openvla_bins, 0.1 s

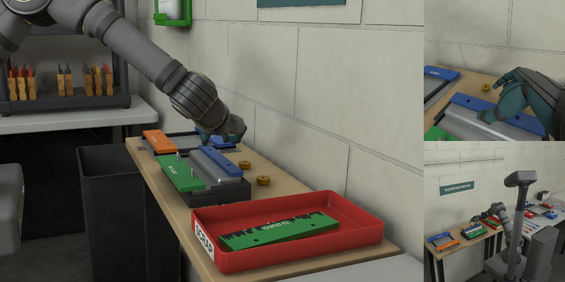R 18 0 914, -26 49 83, 94 -6 33, 35, tips 13 7 104, 13 71 105, 5 37 62. Base. Camera 342, 0 -96 -27

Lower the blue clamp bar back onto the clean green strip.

128 134 130 128 128 128 91 128 128 128 128 126 128 128 128 128 128 128 128
